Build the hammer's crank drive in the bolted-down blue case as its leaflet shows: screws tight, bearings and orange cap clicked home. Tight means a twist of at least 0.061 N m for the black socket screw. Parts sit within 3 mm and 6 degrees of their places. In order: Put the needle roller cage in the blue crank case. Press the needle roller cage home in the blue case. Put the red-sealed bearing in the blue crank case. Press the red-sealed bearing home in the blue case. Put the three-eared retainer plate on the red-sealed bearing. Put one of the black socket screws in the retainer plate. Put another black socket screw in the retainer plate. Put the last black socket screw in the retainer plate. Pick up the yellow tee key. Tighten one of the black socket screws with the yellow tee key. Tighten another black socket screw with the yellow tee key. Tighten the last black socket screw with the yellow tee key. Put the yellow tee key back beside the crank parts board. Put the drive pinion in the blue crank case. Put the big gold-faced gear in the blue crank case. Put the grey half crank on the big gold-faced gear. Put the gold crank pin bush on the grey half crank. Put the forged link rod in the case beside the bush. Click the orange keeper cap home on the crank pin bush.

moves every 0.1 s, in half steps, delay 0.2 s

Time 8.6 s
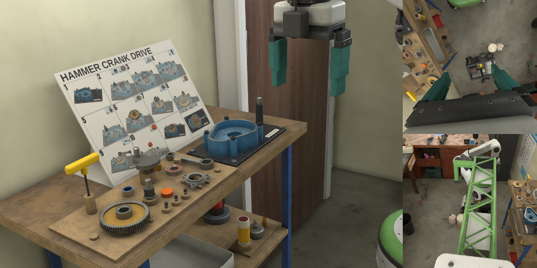C523 R540554422500600500573500432094e597533376

hold
B501500500
B505500500
R500500500 B510500500
B514500500
B519500500
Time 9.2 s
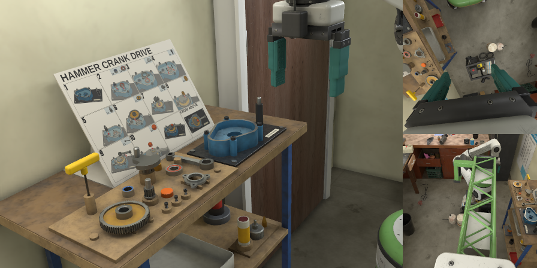C523 R539554421500600500573500432094e596533375

B523500500
B527500500
B530500500
B533500500
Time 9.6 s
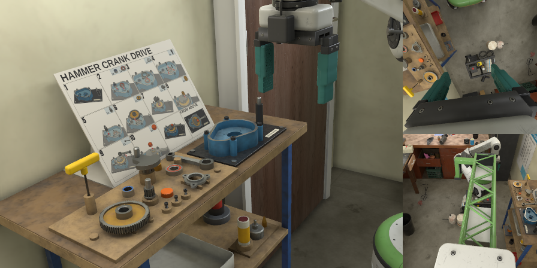C523 R533555414500600500573500432094e591533369

B536500500
B538500500
B539500500
B539500500
